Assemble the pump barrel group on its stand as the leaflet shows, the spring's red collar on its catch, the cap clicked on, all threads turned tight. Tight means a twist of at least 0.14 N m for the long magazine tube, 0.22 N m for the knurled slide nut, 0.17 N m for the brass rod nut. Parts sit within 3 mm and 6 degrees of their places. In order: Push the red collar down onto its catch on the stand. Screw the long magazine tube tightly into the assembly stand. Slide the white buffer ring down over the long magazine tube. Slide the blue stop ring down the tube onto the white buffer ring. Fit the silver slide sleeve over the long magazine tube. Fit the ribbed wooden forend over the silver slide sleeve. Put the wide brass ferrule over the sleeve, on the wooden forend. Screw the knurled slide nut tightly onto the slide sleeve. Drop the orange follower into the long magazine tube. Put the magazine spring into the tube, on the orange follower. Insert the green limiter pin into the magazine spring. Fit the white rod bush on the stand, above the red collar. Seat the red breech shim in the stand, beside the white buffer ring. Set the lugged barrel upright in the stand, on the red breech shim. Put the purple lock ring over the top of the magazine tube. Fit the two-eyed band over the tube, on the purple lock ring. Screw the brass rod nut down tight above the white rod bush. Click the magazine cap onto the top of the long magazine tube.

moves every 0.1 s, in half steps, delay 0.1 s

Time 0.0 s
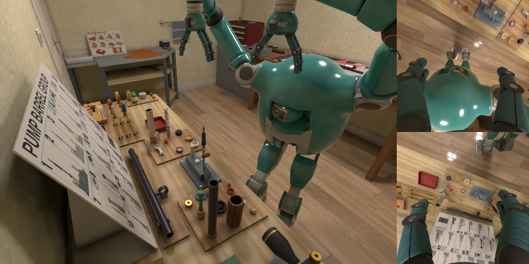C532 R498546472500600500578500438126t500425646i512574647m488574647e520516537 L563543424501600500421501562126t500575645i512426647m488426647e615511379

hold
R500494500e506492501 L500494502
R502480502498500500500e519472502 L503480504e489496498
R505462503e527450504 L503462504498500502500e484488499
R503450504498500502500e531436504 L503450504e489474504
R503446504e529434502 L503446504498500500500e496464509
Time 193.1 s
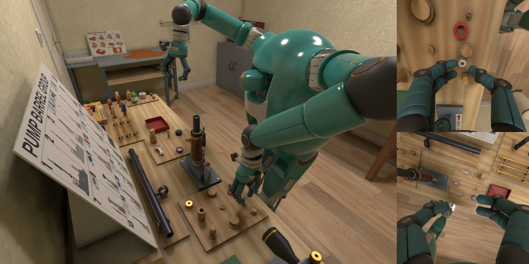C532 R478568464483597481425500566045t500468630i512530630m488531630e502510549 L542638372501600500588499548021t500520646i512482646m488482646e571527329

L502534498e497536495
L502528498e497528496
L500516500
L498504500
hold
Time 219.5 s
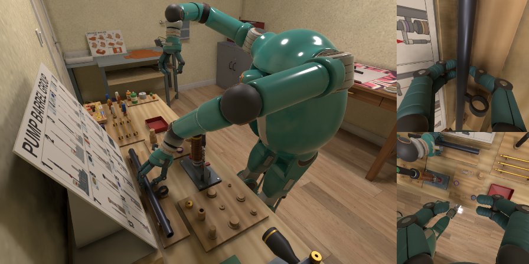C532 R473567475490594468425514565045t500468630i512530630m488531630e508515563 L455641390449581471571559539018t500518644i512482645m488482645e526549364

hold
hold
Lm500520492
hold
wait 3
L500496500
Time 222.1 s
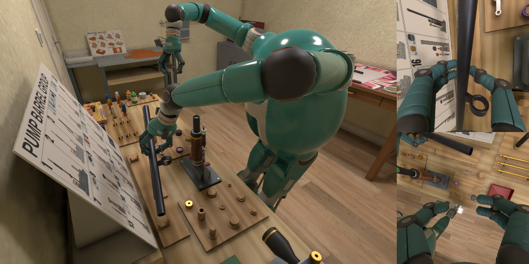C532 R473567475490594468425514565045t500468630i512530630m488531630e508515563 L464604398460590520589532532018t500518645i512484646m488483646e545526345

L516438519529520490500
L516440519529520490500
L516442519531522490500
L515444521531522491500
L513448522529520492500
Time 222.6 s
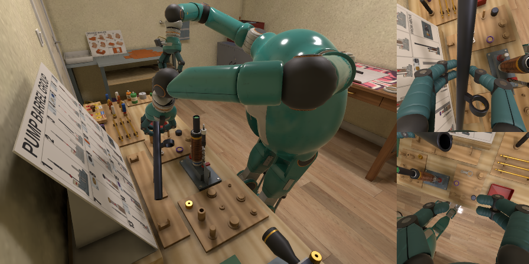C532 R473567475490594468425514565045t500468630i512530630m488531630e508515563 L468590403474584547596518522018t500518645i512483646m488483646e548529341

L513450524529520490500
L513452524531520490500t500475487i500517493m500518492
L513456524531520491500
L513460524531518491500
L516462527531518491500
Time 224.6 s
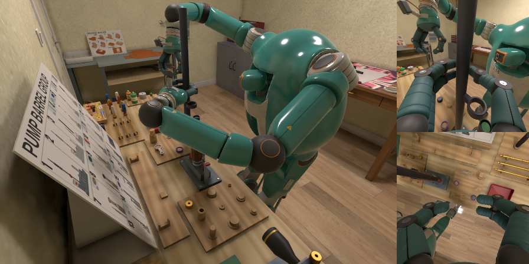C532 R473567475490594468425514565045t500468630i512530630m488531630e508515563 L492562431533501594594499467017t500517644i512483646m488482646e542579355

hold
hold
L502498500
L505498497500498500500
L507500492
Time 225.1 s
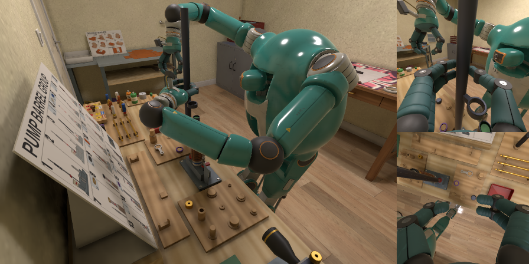C532 R473567475490594468425514565045t500468630i512530630m488531630e509515563 L493563432534500594594499466017t500517644i512483646m488482646e542579355

L506500491
L508502490500498500500
L508504488
L508506488498498498500
L508506488
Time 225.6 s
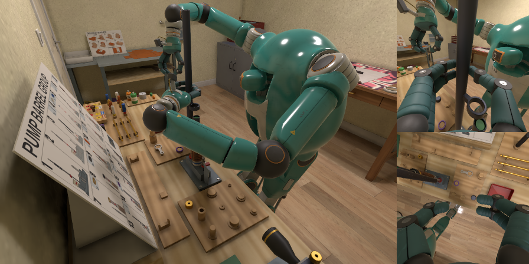C532 R473567475490594468425514565045t500468630i512530630m488531630e509515563 L494564429532500595595499468017t500517644i512483646m488482646e545580353

L508506490500498500500
L507504494500498500500e510514500
L504502497e505516505
L502502498m500520491e501512506
hold
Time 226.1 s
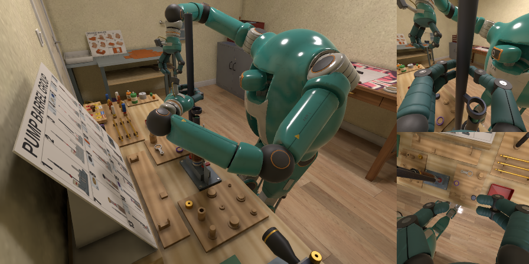C532 R473567475490594468425514565045t500468630i512530630m488531630e508515563 L496566427531501595595498469017t500517644i512483646m488482646e547583352

hold
hold
hold
hold
hold
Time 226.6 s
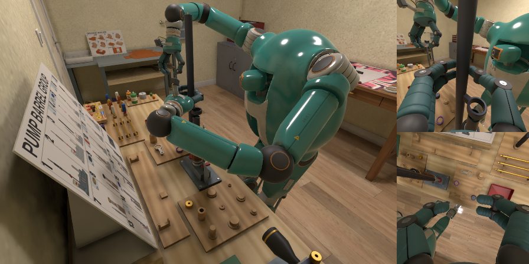C532 R473567475490594468425514565045t500468630i512530630m488531630e508515563 L496566427531501595595498469017t500517644i512483646m488483646e547583352

L500500498
L499504496498498500500
L499508496
L500506498
L500506500
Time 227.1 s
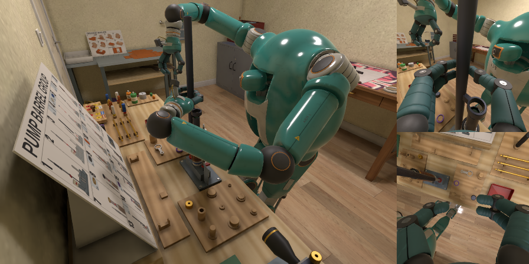C532 R473567475490594468425514565045t500468630i512530630m488531630e508515563 L495568426530502595595498470017t500517644i512483646m488483646e548584352

L500506502
L500508502
L500506500
hold
L502498500
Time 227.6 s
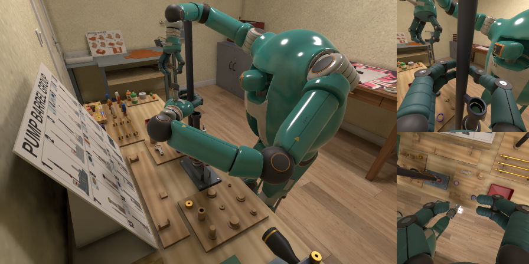C532 R473567475490594468425514565045t500468630i512530630m488531630e508515563 L495570426530502595595498470017t500517644i512483646m488483646e548585352

hold
hold
L500508500
L500522500
L500528502
L500526502
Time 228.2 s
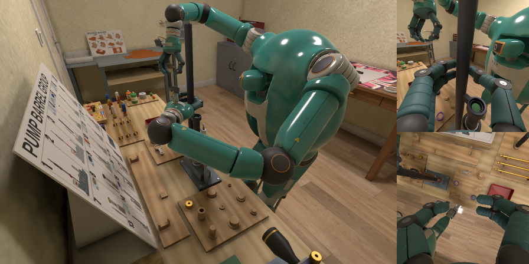C532 R473567475490594468425514565045t500468630i512530630m488531630e508515563 L495574426530502595595498470017t500517644i512483646m488483646e549587353

L500524500
L502520500
L502516500
L500518502t500483493i500514495m500516493
L500510502t500494498i500505499m500506498
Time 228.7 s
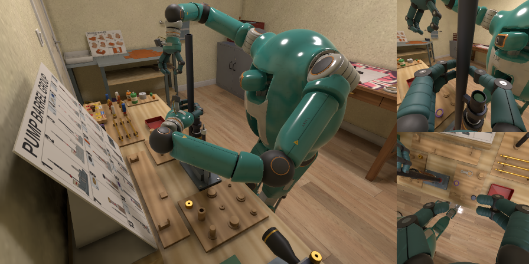C532 R473567475490594468425514565045t500468630i512530630m488531630e508515563 L495581426530502595595498470017t500517644i512483646m488483646e550589354

Lt500501500i500499500m500499500
Lt500502500i500498500m500498500
Lt500502500i500498500m500498500
hold
hold
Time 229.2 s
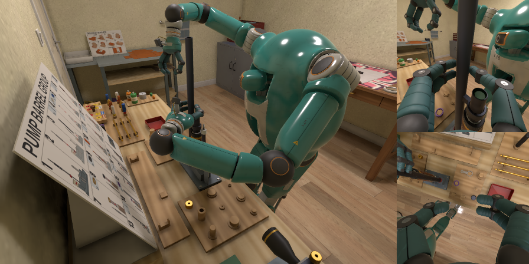C532 R473567475490594468425514565045t500468630i512530630m488531630e508515563 L496581426530502595595498470023t500520644i512480646m488480646e550589354

hold
Lt500499500
hold
L500502500
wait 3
R502522489502494502500t500503500i500499500m500499500 L492498479
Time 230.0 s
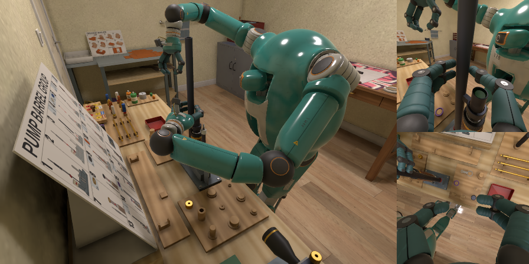C532 R473567475490594468425514565045t500468630i512530630m488531630e508515563 L496582426530502595595498470023t500520644i512480646m488480646e550589354

R504546479504488501500t500506499i500497500m500497500 L483498457
R504570469509482502500t500503500i500499500m500499500 L480498445489496496500
R504584462511478504500t500505498i500497499m500497499 L486498444477492488500t500502500i500499500m500499500
R508592460511474504500t500499500i500499500m500499500e463530452 L501494445470486484500i500498500
R508594461511472504500e465532450 L514492448465482481500t500503501m500498500
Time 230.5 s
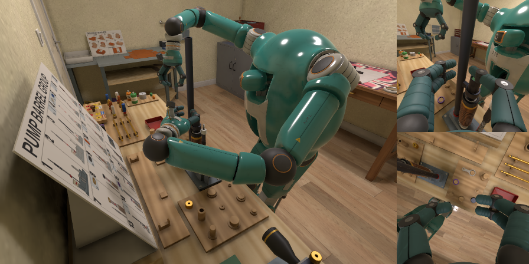C532 R474584468493596473416509554038t500473629i512528630m488528630e500521554 L492581414526511596596489475024t500520644i512480646m488479646e551582348

R510592461511472504500i500500501e466536446 L523492452465480479500
R510594461511470504500e467542441 L525492454465478479500t500502501i500499500
R510592461513468503500e471542439 L528488457467476478500
R512594461513466505500e472544432 L529488463467474478500
R512594461515464505500e477546427 L528490468469472478500
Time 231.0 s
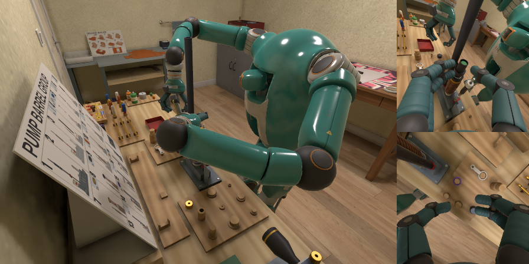C532 R477607459496598481405502530039t500471629i512528631m488528630e493530541 L497580402513536592595467499028t500523645i512478646m488478646e562572336

R511592463515462505500e482548426 L527488472469470478500
R510592467515462505500 L525488474469470480500
R511594473517462503500 L522492479471470479500
R507574482515470503500 L519490482474468481500
R502554489509478502500 L519490484472466481500e536436484
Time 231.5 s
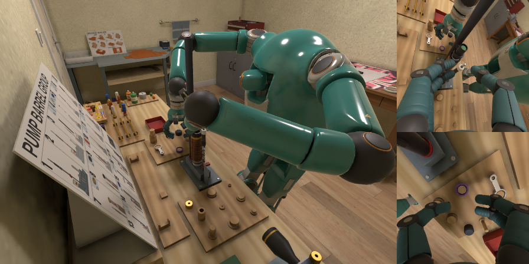C532 R480635449497600497400497492039t500471629i512528631m488528630e489546518 L505577394497563578579454540028t500523645i512478646m488477646e577553325

R501528496504488501500 L519492486472466483500e532438489
R500512500 L519492486472466483500
L519490486474464485500
L521492485474464485500
L523490483475464487500
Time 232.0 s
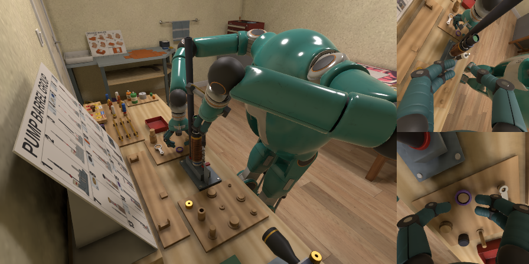C532 R480641448496600500401496484039t500471629i512528631m488528630e489548516 L510576389486582556553459574028t500523645i512478646m488477646e584539324

L525488481473462489500
L526488478474462491500
L530488477474462493500
L534486475476462495500
L535484472474462495500
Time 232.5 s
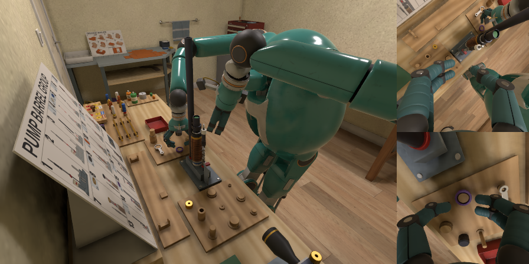C532 R480641448496600500401496484039t500471629i512528631m488528630e489548516 L516573384479593530523475594028t500523645i512478646m488477646e589531324

L539484469475462497500
L537484470477466499500
L532486475482472500500
L523490483485478499500
L512496491492488500500
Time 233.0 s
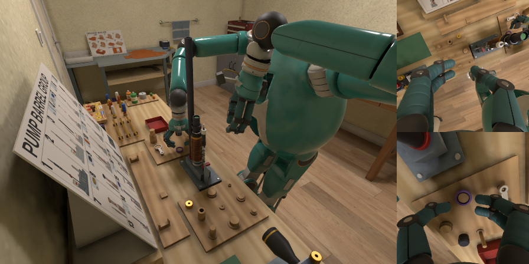C532 R480641448496600500401496484039t500471629i512528631m488528630e489548516 L526569375475597500488497599028t500523646i512478646m488477646e595523325

L503498495496496499500
L502500498
hold
hold
hold
Re498484492
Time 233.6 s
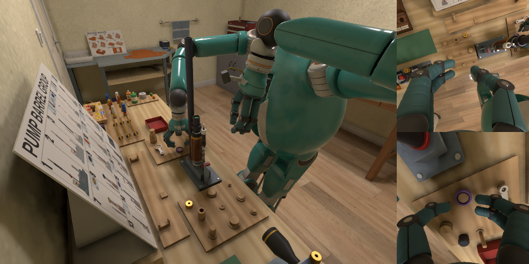C532 R480641448496600500401496484039t500471629i512528631m488528630e489548516 L528568374476597496485501599028t500523646i512478646m488477646e595523325

R502500498e499460478
Re501446467
Re504442462
Re508446460
Re512448459
